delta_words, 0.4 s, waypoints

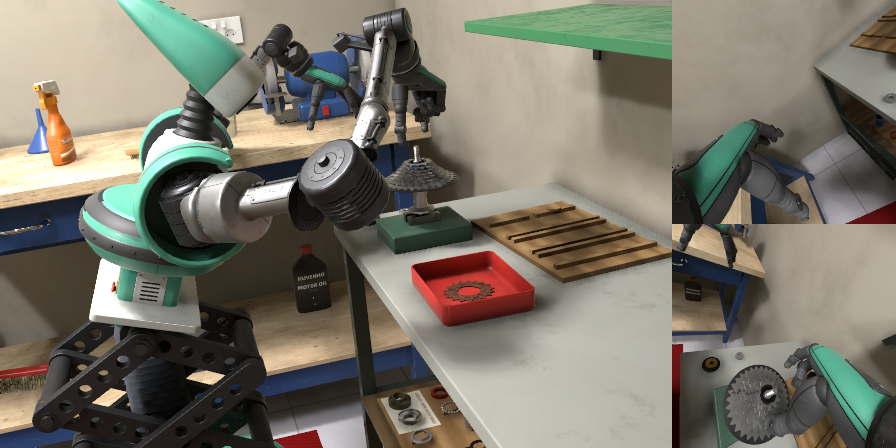R 106 292 1317, -4 100 3, 54 0 84, 51, tips 15 2 124, 16 93 125, 6 43 81, -10 41 65, -21 39 59. L -40 331 1696, 0 100 -1, -97 0 -23, 96, tips 15 12 123, 21 -106 124, 4 -106 125, -13 -107 122, -28 -104 102. Base. Camera 1315, -4 32 95, 99 12 0

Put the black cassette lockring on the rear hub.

R right 0 open 45t500487499i507513499m500561545r500499501l500500500 L right 0 B500500500
